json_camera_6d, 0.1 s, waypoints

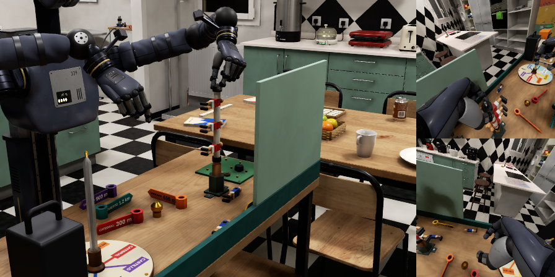R -163 -56 1193, 29 78 55, 69 22 -69, 17, tips 15 24 124, 15 70 125, 7 44 74, -10 40 66, -21 39 60. L 26 -149 1371, -34 94 9, -50 -26 83, 11, tips 15 -28 124, 16 -64 125, 6 -45 62, -10 -43 56, -22 -42 51. Base. Camera 600, 0 -95 -30
{"right": {"position": [-0.163, -0.056, 1.193], "rotation": [0.658, -0.580, 0.479, 0.693, 0.218, -0.687], "gripper": 0.017, "thumb": [0.015, 0.024, 0.124], "index": [0.015, 0.070, 0.125], "middle": [0.007, 0.044, 0.074], "ring": [-0.010, 0.040, 0.066], "little": [-0.021, 0.039, 0.060]}, "left": {"position": [0.026, -0.149, 1.371], "rotation": [-0.797, -0.236, -0.556, -0.501, -0.257, 0.827], "gripper": 0.011, "thumb": [0.015, -0.028, 0.124], "index": [0.016, -0.064, 0.125], "middle": [0.006, -0.045, 0.062], "ring": [-0.010, -0.043, 0.056], "little": [-0.022, -0.042, 0.051]}, "base": [0.000, 0.000, 0.000]}

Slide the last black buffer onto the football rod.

{"right": {"position": [-0.163, -0.056, 1.194], "rotation": [0.653, -0.581, 0.485, 0.699, 0.216, -0.682], "gripper": 0.017, "thumb": [0.015, 0.024, 0.124], "index": [0.015, 0.069, 0.125], "middle": [0.007, 0.043, 0.074], "ring": [-0.010, 0.040, 0.065], "little": [-0.021, 0.039, 0.059]}, "left": {"position": [0.026, -0.149, 1.371], "rotation": [-0.797, -0.237, -0.556, -0.502, -0.253, 0.827], "gripper": 0.000, "thumb": [0.017, -0.042, 0.121], "index": [0.017, -0.051, 0.121], "middle": [0.006, -0.044, 0.063], "ring": [-0.011, -0.043, 0.055], "little": [-0.021, -0.041, 0.051]}, "base": [0.000, 0.000, 0.000]}
